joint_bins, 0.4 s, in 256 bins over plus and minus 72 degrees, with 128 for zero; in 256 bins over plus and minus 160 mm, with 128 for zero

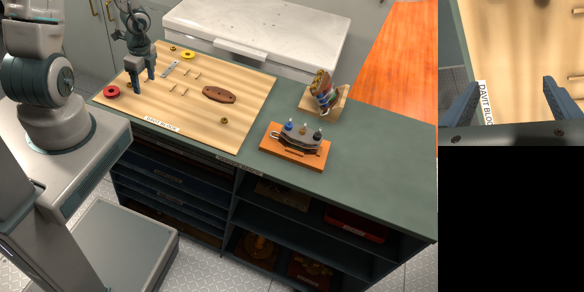R joints -15 29 -23 139 36 17 52, 387 -31 904, 0 -1 -100, 100 -4 0, 74. Torso joints 586. Base. Camera -315 -535 1585, 62 20 -76, 38 -92 7

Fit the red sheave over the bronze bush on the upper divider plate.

106 134 136 127 138 122 147 171 128 128 128 128
